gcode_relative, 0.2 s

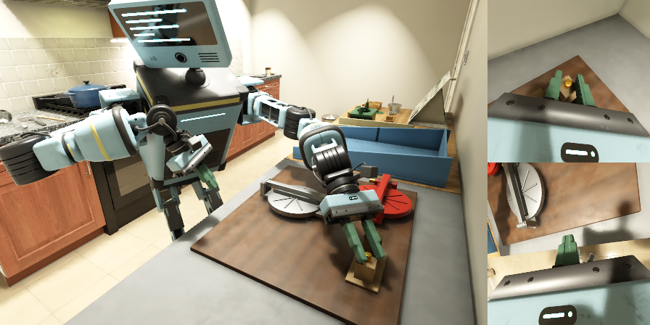R 460 -123 114, 25 45 -86, 38 -86 -34, 0. L 834 20 77, 77 -30 -56, -37 -93 0, 27. Base. Camera 1063 -402 452, -78 49 -39, 54 84 -3

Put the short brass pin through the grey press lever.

T2 G91 G1 X0.1 Y0.3 Z-0.1 A0.0 B0.0 C0.0 S1.0
